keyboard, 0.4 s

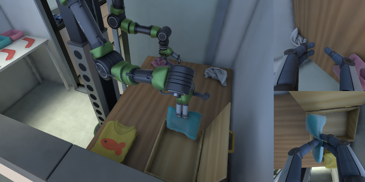R 150 546 428, 10 99 -4, -40 0 -92, 0, tips 0 -8 143, 12 9 145, -12 9 145. L 220 698 971, 61 77 -20, -73 64 25, 25, tips 0 22 145, 12 -20 147, -12 -20 146. Base. Camera 813, -5 69 72, 100 7 0

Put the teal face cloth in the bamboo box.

R> a1 f14 s3 j1 x1
